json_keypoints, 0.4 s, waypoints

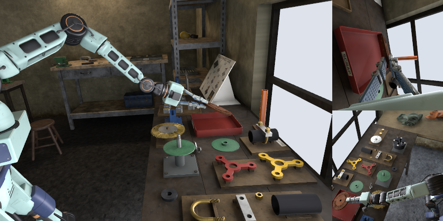R 822 75 130, 89 -19 -42, 41 -8 91, 11. Base. Camera 304 -790 471, 34 88 -34, 92 -38 -7
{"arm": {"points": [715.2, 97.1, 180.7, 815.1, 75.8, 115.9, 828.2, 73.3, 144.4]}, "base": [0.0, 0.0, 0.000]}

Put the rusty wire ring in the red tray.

{"arm": {"points": [717.3, 99.6, 137.8, 820.5, 77.9, 79.8, 828.6, 76.3, 98.3]}, "base": [0.1, 0.1, 0.000]}
